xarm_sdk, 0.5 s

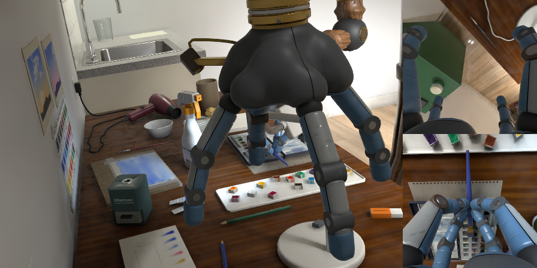R 455 -15 46, 0 7 -100, 69 -72 -5, 9, tips 0 -14 177, 13 1 177, 2 14 177, -14 -2 177. L 680 662 288, 0 0 -100, 0 -100 0, 195, tips 0 110 179, 110 0 179, 0 -110 179, -110 0 179. Base. Camera 848 1082 526, -17 -93 -34, -97 22 -12
right.set_servo_cartesian([454.7, -14.7, 45.7, -177.4, -2.8, 43.8])
right.set_gripper_position(38)
right.move_thumb(0.0, -14.3, 176.8)
right.move_index(13.3, 1.2, 177.1)
right.move_middle(1.7, 14.1, 177.1)
right.move_ring(-14.4, -2.1, 177.1)
left.set_servo_cartesian([680.0, 661.6, 288.3, 180.0, 0.1, 0.0])
left.set_gripper_position(850)
left.move_thumb(0.0, 109.7, 178.8)
left.move_index(109.8, 0.0, 178.8)
left.move_middle(0.0, -109.8, 178.8)
left.move_ring(-109.8, 0.0, 178.8)
base.move(0.0, 0.0, 0.0)

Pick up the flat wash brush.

right.set_servo_cartesian([452.4, -18.5, 37.6, -177.3, -2.6, 41.8])
right.set_gripper_position(0)
right.move_thumb(0.0, -10.4, 174.8)
right.move_index(5.4, 0.2, 172.8)
right.move_middle(-0.3, 6.2, 172.9)
right.move_ring(-6.3, 0.3, 172.8)
left.set_servo_cartesian([680.0, 661.6, 288.2, 180.0, 0.1, 0.0])
base.move(0.0, -0.1, 0.0)
